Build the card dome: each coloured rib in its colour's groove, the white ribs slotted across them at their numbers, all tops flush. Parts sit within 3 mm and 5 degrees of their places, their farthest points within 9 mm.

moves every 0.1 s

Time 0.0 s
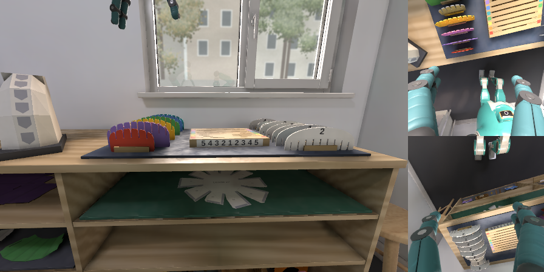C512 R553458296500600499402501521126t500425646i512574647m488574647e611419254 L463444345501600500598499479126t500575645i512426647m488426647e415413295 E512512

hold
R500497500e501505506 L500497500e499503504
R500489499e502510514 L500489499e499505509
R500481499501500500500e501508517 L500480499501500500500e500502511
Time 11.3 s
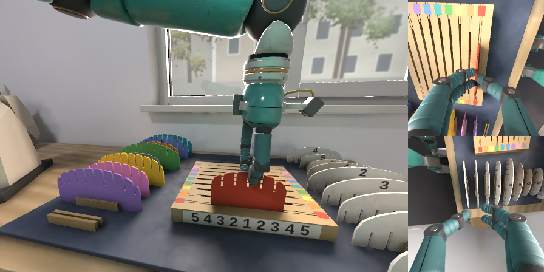C512 R589486282501600506520494598019t500481645i512518647m488518647e632440219 L520524306499600508485508401000t500508645i512493646m488493646e448450311 E512512

L502503499
L501503500500500499500
L499504500499500498500
L498505500499500498500
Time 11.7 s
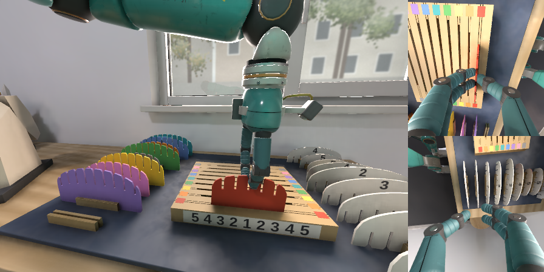C512 R589486282501600506520494598019t500481645i512518647m488518647e632440219 L520526306501600507485507401000t500508645i512493647m488493646e448451311 E512512

L498505500500500498500
L498505500500500498500
hold
hold
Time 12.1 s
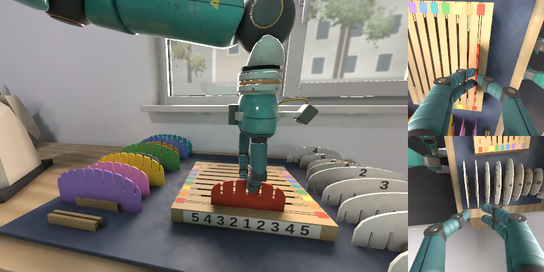C512 R589486282501600506520494598019t500481645i512518647m488518647e632440219 L519528306503600507485508401000t500508645i512493647m488493646e446453312 E512512

L500500500
hold
Lt500494497i500505498m500504499
Lt500498499i500502499m500501499
L500499501t500501500i500499500m500499500
L500496501t500502500i500498500m500498500
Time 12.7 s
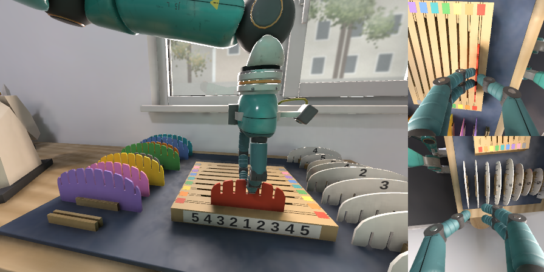C512 R589486282501600506520494598019t500481645i512518647m488518647e632440219 L519528306503600507485508401000t500509645i512492647m488492646e446453312 E512512

L500492500t500503500i500497500m500497500
L499484501t500504500i500496500m500496500
L496477505t500508500i500491500m500492500
L485478517
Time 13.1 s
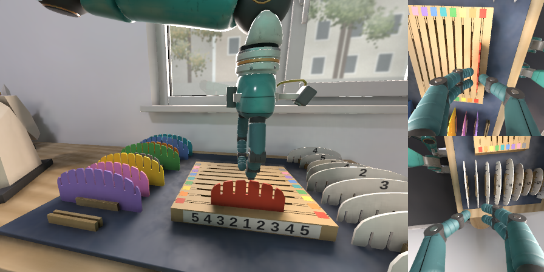C512 R589486282501600506520494598019t500481645i512518647m488518647e632440219 L518520308503600507485508401012t500515645i512486647m488486646e444449311 E512512

L473484530t500505500e470490498
L466492538500501501500m500497500
L465498540
L464501541
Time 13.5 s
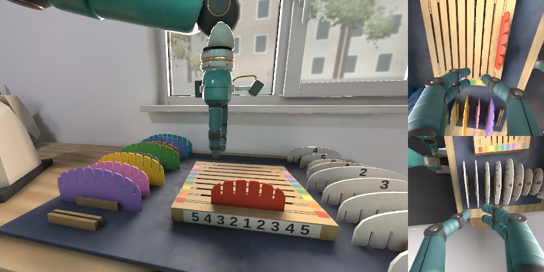C512 R589486282501600506520494598019t500481645i512518647m488518647e632440219 L503517324502600507484508402019t500519645i512482647m488482646e431447310 E512512

L464501540500501500500
L464501540
L464500540500501501500
L465500540e484502496
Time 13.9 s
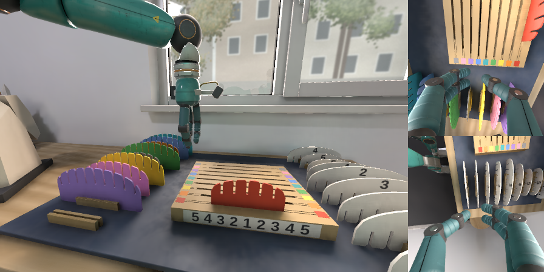C512 R589486282501600506520494598019t500481645i512518647m488518647e632440219 L487517341502600507483507402020t500519645i512482647m488482646e419450309 E512512

L465501540e486502496
L464501541501501501500e489503497
L464500541e492504498
L464501541500501501500e497505500
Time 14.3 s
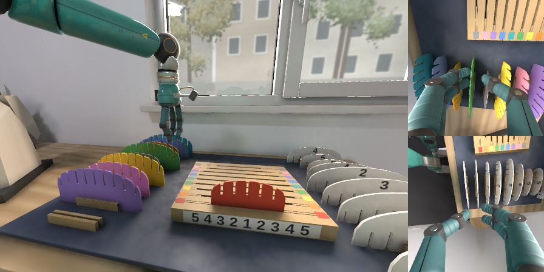C512 R589486282501600506520494598019t500481645i512518647m488518647e632440219 L471518359501600507482507402020t500519645i512482647m488482646e414451307 E512512

L464500541
L466502539
L468504537501501501500
L477511526
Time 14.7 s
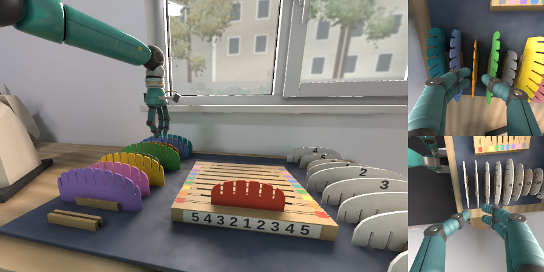C512 R589486282501600506520494598019t500481645i512518647m488518647e632440219 L457519375500600506481506402020t500519645i512482647m488482646e416454308 E512512

L488515514
L495511505
L498504501
L500500500
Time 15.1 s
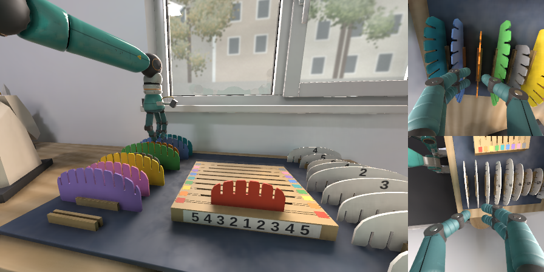C512 R589486282501600506520494598019t500481645i512518647m488518647e632440219 L454523377500600507480506402020t500519645i512482647m488482646e417457309 E512512

hold
L501501500t500496500i500504500m500504500
L500506499500499499500t500495500i500505500m500505500
L499511498499499499500i500505500
L499512498t500495500i500505500m500505500
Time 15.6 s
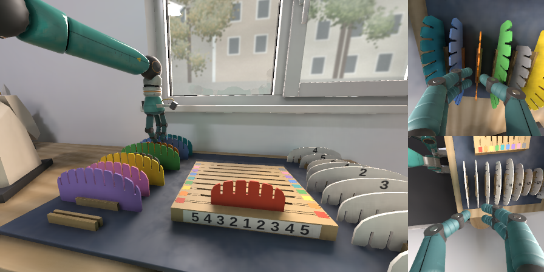C512 R589486282501600506520494598019t500481645i512518647m488518647e632440219 L454525376501600506481506402012t500515645i512486647m488486647e417458309 E512512

L500510499t500495500i500505500m500505500
L500507500i500505500m500505500
Lt500495500i500506500m500505500
L500501500t500495500i500506500m500505500
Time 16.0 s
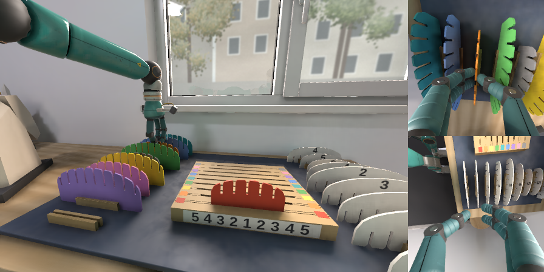C512 R589486282501600506520494598019t500481645i512518647m488518647e632440219 L454528376501600506481506402001t500510645i512491647m488491647e417460309 E512512

Lt500499500i500502500m500503500
Lt500497498i500503498m500502498
L500501500t500494497i500505497m500504498
Lt500491496i500506497m500505497
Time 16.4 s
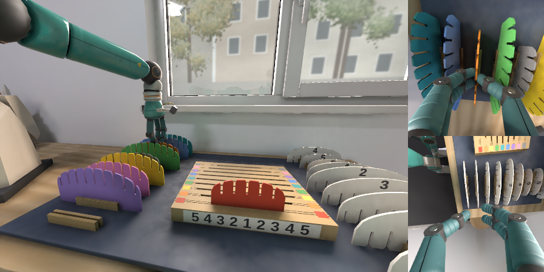C512 R589486282501600506520494598019t500481645i512518647m488518647e632440219 L454528376501600506481506402000t500509645i512493647m488492646e417460309 E512512

Lt500492496
L500495500t500492496i500507497m500506497
L500485500
L500470500m500506498
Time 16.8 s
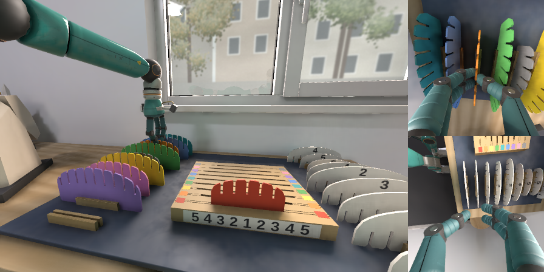C512 R589486282501600506520494598019t500481645i512518647m488518647e632440219 L454526376501600506481506402000t500508645i512493647m488493646e416459309 E512512

L501457500
L505451495
L512452488
L522463478
